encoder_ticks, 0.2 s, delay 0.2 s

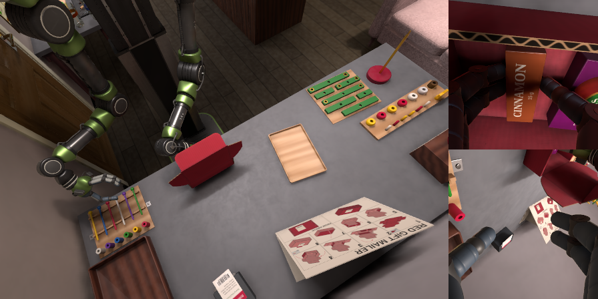R joints 54 -2 107 35 -90 -134, 423 -396 974, 47 75 -47, -36 65 67, 60, tips 0 -39 146, 12 37 147, -12 37 147. L joints -48 14 70 -33 -108 -42, 429 -56 802, 17 0 -99, 0 100 0, 34, tips 0 26 146, 12 -25 146, -12 -26 147. Torso joints 709. Base. Camera 887 -32 1813, -41 11 -91, 50 86 -11
2666,2021,3271,2443,1028,524,60,0,-39,146,12,37,147,-12,37,147,1501,2210,2839,1668,820,1574,34,0,26,146,12,-25,146,-12,-26,147,709,0,0,2048

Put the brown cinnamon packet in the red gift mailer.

2588,1989,3334,2411,1048,584,80,0,-49,146,12,48,147,-12,48,147,1499,2193,2887,1659,810,1554,47,0,32,146,12,-34,147,-12,-31,147,709,0,0,2048
